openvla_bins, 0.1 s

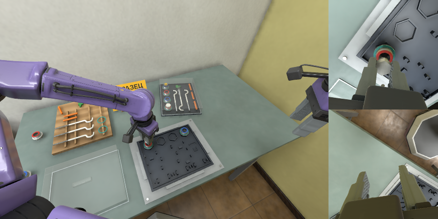R 377 39 398, 0 67 74, -41 68 -61, 50. L -71 118 582, 0 67 75, 79 46 -41, 23. Base. Camera 1433, 0 -67 -74

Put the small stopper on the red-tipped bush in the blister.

128 128 128 128 128 128 135 129 131 132 128 128 128 41 128 128 128
